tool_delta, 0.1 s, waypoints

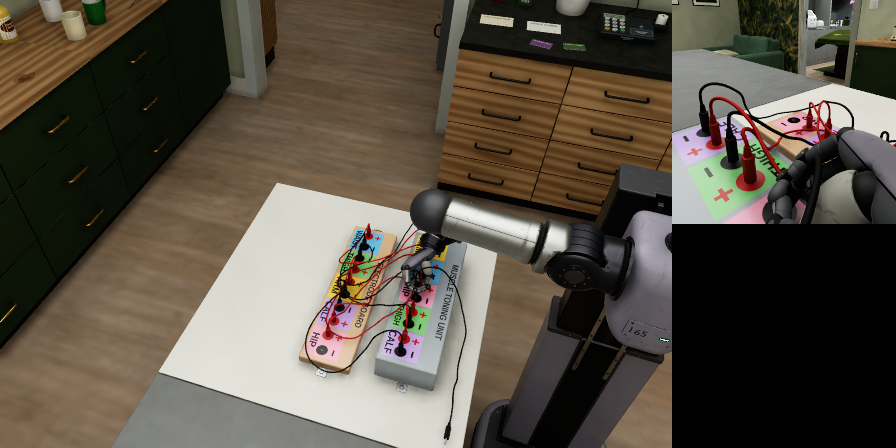R 207 1091 889, 10 64 -76, -98 -6 -18, 0, tips 11 34 89, 17 36 90, 6 39 51, -9 36 46. Base. Camera 1185, 0 69 72, 100 -1 0

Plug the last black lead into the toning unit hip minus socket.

R495503507500501501501t508525482i505483479m500499501r500500500 B500500500
